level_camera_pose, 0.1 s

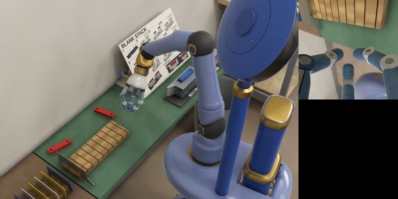R -97 1204 1190, -33 78 -53, 85 50 20, 18, tips 0 -17 147, 15 8 147, -15 9 147. Base. Camera 1379, -1 70 72, 100 1 0
R476801548467578447585550520018t500500500i500500500m500500500 B500500500

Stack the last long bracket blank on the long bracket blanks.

R466801538478583448586542531018t500500499
